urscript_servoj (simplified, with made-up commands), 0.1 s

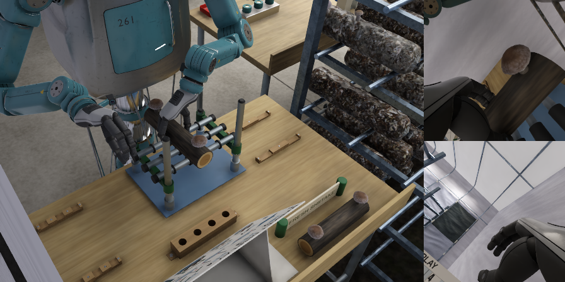R joints -7 33 -8 135 -23 -37 50, 475 -266 391, 82 0 -57, 57 0 82, 35, tips 15 22 124, 24 72 125, 6 72 126. L joints 27 17 -56 113 38 -74 -26, 326 -34 199, 18 2 -98, -5 100 1, 52, tips 15 -13 125, 24 -80 125, 6 -80 125. Torso joints 457. Base. Camera 1066 -538 1066, -54 46 -70, 62 78 3
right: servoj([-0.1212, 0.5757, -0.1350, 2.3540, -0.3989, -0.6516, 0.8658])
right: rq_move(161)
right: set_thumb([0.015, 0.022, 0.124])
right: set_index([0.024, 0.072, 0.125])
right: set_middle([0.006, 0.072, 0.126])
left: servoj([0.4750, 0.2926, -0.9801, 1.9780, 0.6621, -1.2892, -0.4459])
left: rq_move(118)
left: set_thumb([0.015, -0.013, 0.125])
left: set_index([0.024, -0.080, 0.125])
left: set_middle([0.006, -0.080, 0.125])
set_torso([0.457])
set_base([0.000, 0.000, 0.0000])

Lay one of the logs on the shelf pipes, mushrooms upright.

right: servoj([-0.1217, 0.5751, -0.1353, 2.3544, -0.3998, -0.6513, 0.8657])
left: servoj([0.4484, 0.2816, -1.0228, 1.9386, 0.6574, -1.2350, -0.4931])
left: rq_move(157)
left: set_thumb([0.016, -0.033, 0.122])
left: set_index([0.023, -0.069, 0.125])
left: set_middle([0.006, -0.071, 0.123])
